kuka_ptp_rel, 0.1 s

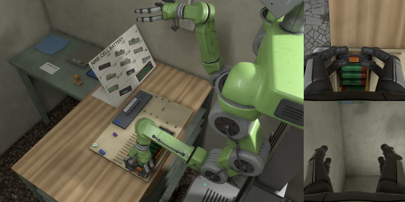R joints -4 -6 58 109 147 97 61, 613 -181 549, 98 0 -18, 0 100 0, 126, tips 18 -74 147, 18 74 147, -18 74 147, -18 -74 147. L joints 0 -29 43 86 120 122 -44, 396 274 32, 1 31 -95, 100 0 1, 27, tips 18 22 131, 18 -21 131, -18 -22 131, -18 22 131. Torso joints 814. Base. Camera 51 703 1120, 35 -57 -75, -85 -52 0

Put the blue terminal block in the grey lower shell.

L: PTP_REL {A1 0.04, A2 -0.30, A3 0.69, A4 0.22, A5 -0.55, A6 0.88, A7 -0.76}
L: GRIP(28.0)
